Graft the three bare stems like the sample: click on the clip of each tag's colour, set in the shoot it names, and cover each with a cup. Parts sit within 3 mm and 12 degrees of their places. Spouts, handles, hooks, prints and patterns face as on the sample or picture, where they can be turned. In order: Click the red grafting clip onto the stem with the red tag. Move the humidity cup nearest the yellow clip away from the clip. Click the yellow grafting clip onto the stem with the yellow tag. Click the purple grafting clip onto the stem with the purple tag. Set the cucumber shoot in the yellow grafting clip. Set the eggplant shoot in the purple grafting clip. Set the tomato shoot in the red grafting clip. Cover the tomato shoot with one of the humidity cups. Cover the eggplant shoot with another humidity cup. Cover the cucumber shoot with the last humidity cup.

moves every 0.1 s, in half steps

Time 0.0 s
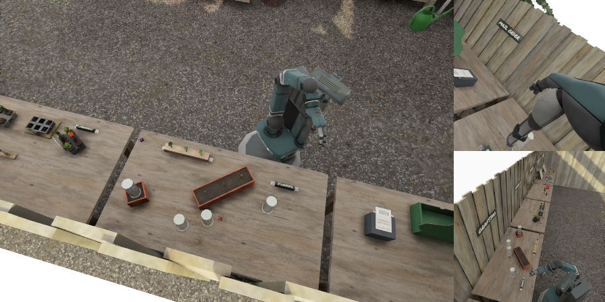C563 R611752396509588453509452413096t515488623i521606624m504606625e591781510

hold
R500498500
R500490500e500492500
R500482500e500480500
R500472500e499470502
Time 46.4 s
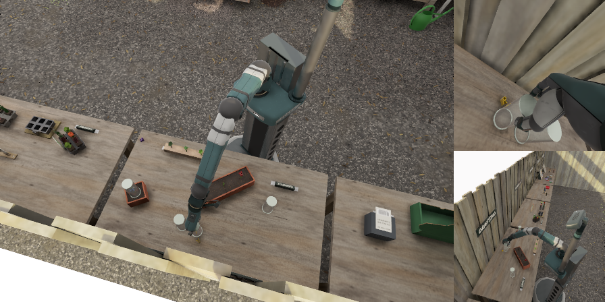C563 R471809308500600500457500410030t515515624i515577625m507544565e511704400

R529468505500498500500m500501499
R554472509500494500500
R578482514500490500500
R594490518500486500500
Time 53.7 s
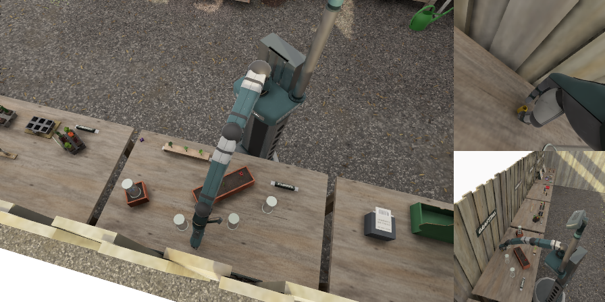C563 R474834294500600500461500408012t515528624i516566625m506544574e513743396

hold
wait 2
Rt500505500i500496500
hold
Rt500505500i500496500
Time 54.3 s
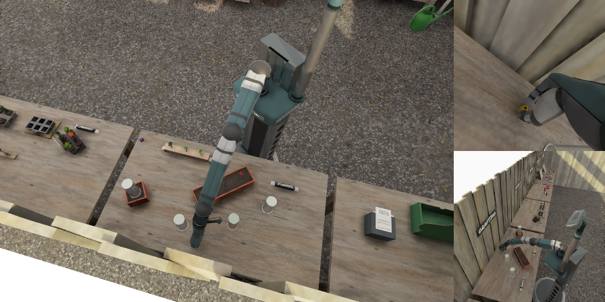C563 R474834294500600500461500408008t515531624i516563625m506544574e513743396

Rt500504500i500496500
Rt500504500i500496500
Rt500504500i500496500
Rt500504500i501495500
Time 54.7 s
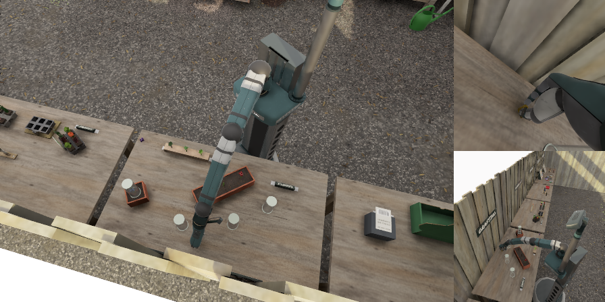C563 R474834294500600500461500408002t515535624i516559626m506544574e513743396

Rt500502499i500497499
Rt501506498i501494498m500500497
hold
Rt501508498i501494498m500500497
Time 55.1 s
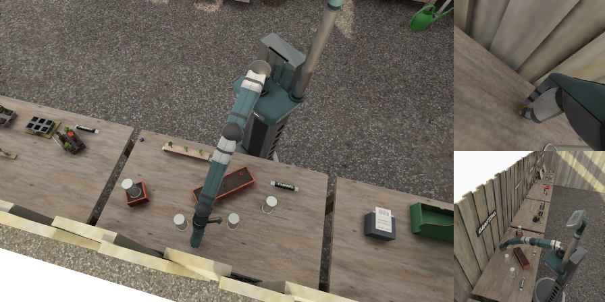C563 R474834294500600500461500408000t515536624i516558625m506544572e513743396

Rm500500497
Rm500500497
Ri501493498m500500497
hold
R500494500m500500497
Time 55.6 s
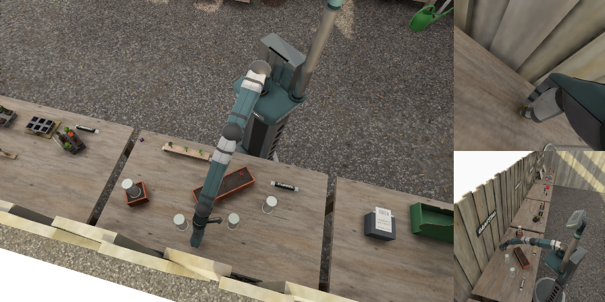C563 R474834294500600500461500408000t515536624i516558625m507544568e513743396

R500484500
R500470509
R501458525500502500500m500500498
R505448547
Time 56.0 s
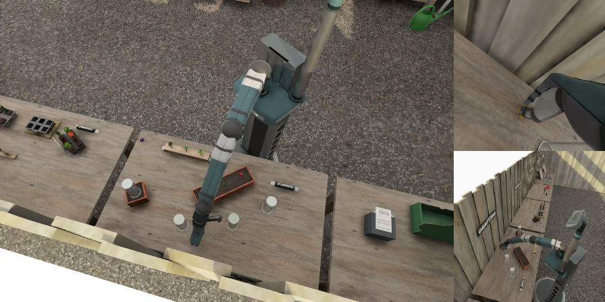C563 R474829297500600500461500408000t515536624i516558625m507544566e512732395

R509446572500504500500
R509446589500504500500
R510448597503506499500
R511450598503506499500
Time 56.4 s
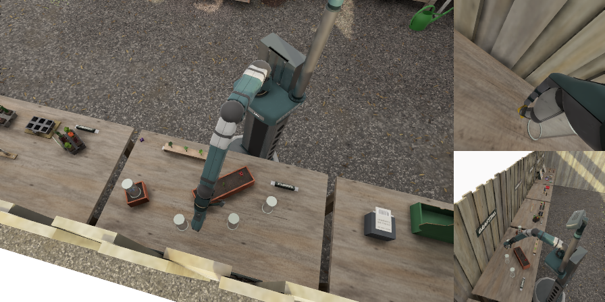C563 R476818313500600499458499409000t515536624i516558625m507544565e512704399

R511452598503506499500
R510452597503506499500
R510452597503506499500
R510454597503506499500
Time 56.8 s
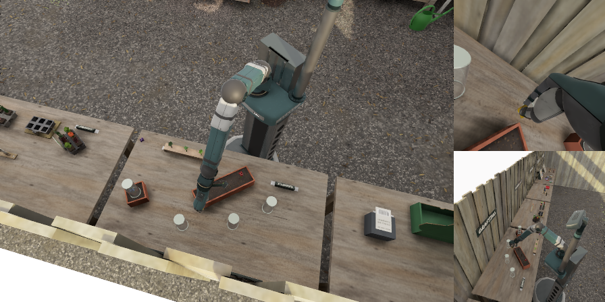C563 R479808333500600499454499411000t515536624i516558625m507544565e513685408

R510458592503506499500
R506470581502506501500
R504486567
R503502544503504499500
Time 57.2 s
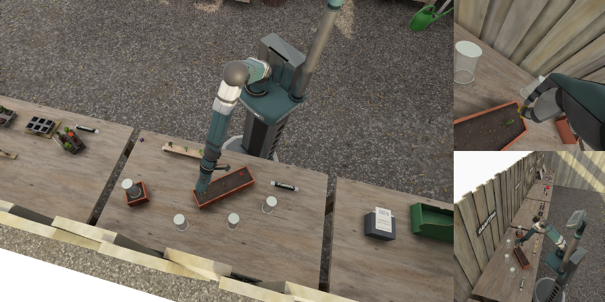C563 R481801350499600499451499413000t515536624i516558625m507544565e514673417

R501512521
R499516506
hold
R498504499
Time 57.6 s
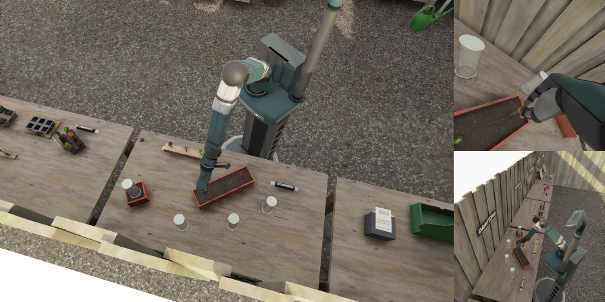C563 R481804353500600500450500413000t515536624i516558625m507544565e514674417

R500500500
hold
hold
hold
R500508500
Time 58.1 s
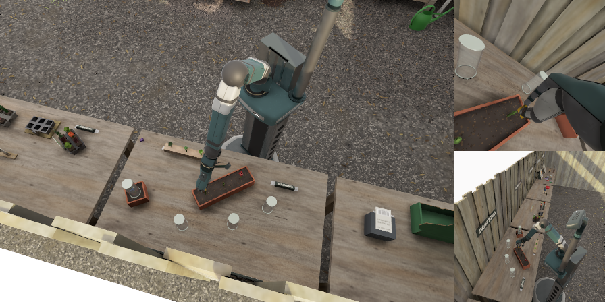C563 R481804353500600500450500413000t515536624i516558625m507544565e514674417

R502516501
R503518499
R501516498
R500512500
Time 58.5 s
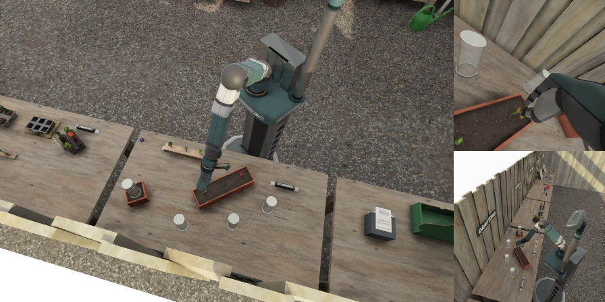C563 R481807353500600500450500413000t515536624i516558625m507544565e513676415

R499510502
R499510502
R500510500
R500508500
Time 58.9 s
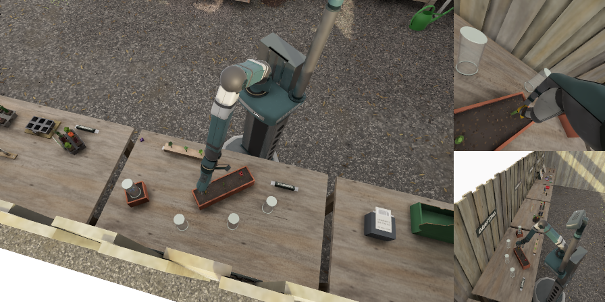C563 R481809353500600500450500413000t515536624i516558625m507544565e512678414

R500504500
R500502500
hold
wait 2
Rt500503499i500497499
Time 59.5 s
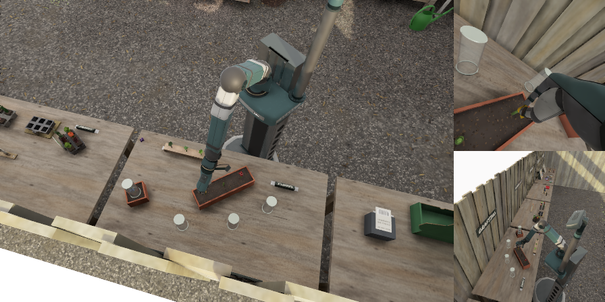C563 R481810353500600500450500413000t515536624i516558625m507544565e512678414

R500502500t500499500i500499500
Rt500498500i500502500
Rt500496500i499504500
R500504500t500494500i499507500m500500502
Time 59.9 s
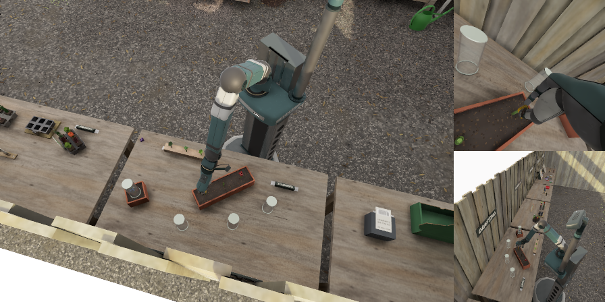C563 R481810353500600500450500413005t515533624i515561626m507544565e512678414

R501510503
R494510508500502500500i500503500m500499507
R488506514500504500500
R488502519m499501504
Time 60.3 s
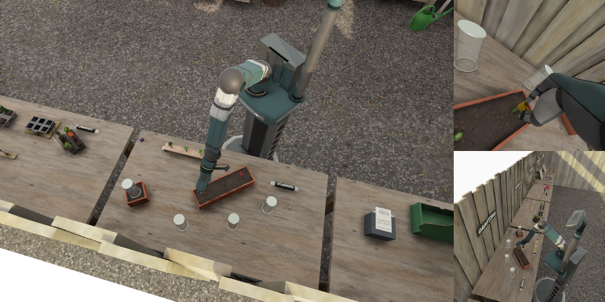C563 R480812355500600500449500414011t515529624i515565626m507543571e511679413

R492500521499504502500m500500502
R496500516m500500502
R499500511m500500502
R500498504m500500502
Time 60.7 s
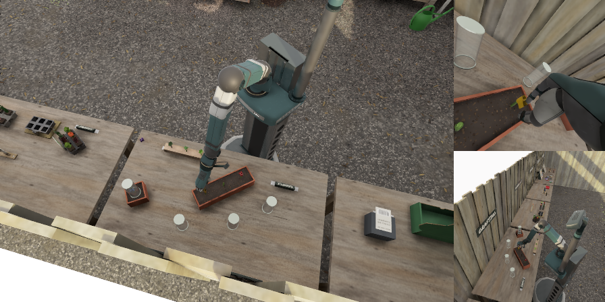C563 R479812357500600500448500415011t515528625i515565626m506543573e510679414

R499494502
R499486497
R500478496500500500500
R501474489
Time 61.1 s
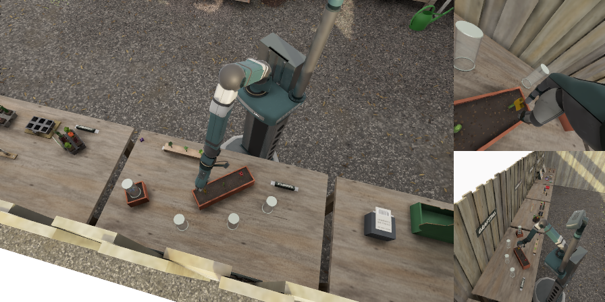C563 R479808357500600500448500415011t515528625i515565626m507543574e511677416

R499478484500498500500
R497486465500496500500
R498496454500496500500
R498502463
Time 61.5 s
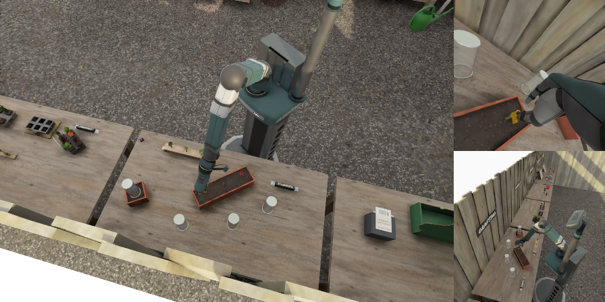C563 R479806350500600500450500414011t515528625i515565626m507543574e512677415

R500502482500498500500
hold
hold
hold
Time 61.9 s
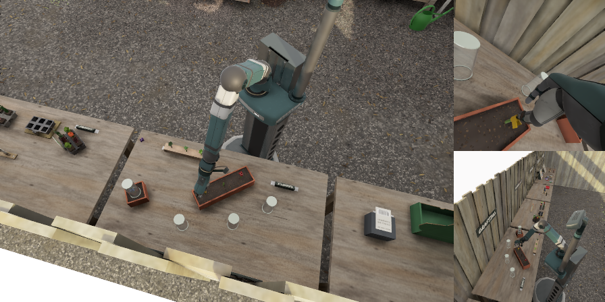C563 R479806349500600500450500413011t515528625i515565626m507543574e512678414

hold
R504500506t500505500i500494500
R509500513
R511500519t500505500i500494500
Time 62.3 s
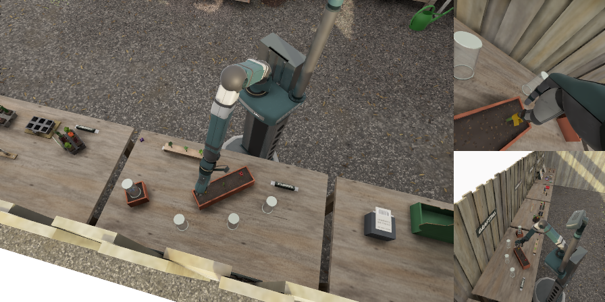C563 R480806350500600500450500413004t515532625i515560626m507543574e512677414

R509500518t500505500i501494500
R505502512t500505500i501494500
R504504506t500505500i501493500
R503504504t500505500i501494500
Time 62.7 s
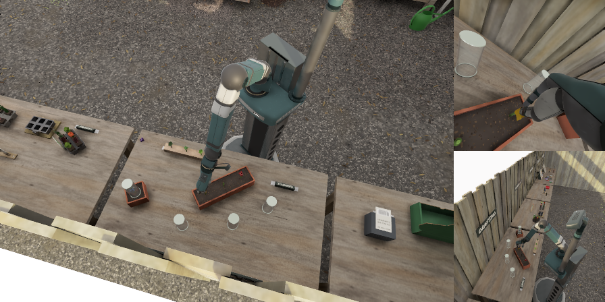C563 R481807352500600500450500413000t515538625i516553626m507543574e513676415

R502506501t500505500
R500510500t500505498i501494498
R498512499t502517493i503483493m500500498
R500516500t501508498i501494498m500500497
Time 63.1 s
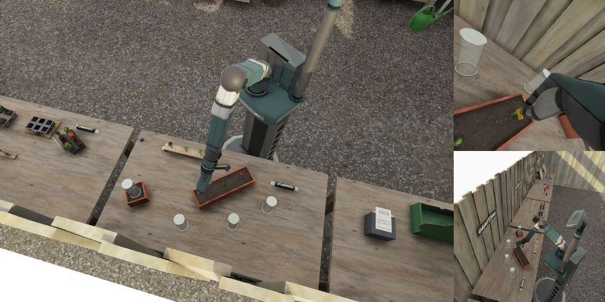C563 R481809352500600500450500413000t515539625i517548624m507543573e512677414

R499518502t501511497i501494498m500500497
Rt502514496i502491497m500500497
R499516502t501505499i500499500
Rt501512496i501492497m499500500
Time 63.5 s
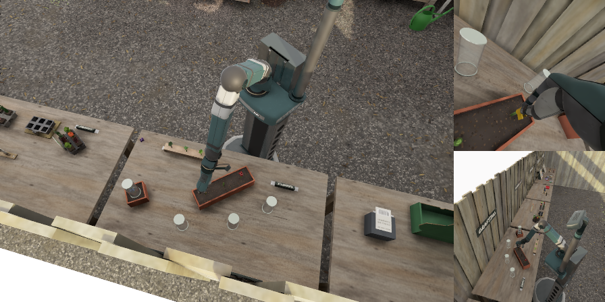C563 R481809352500600499450499413000t515540625i517551625m507543570e512678414

Rt503529487i504474487m500500499
Rt505536481i507466480m500501498
R500508500t504525488i505477488m500500499
R499500502t503503497i500499498m500500503
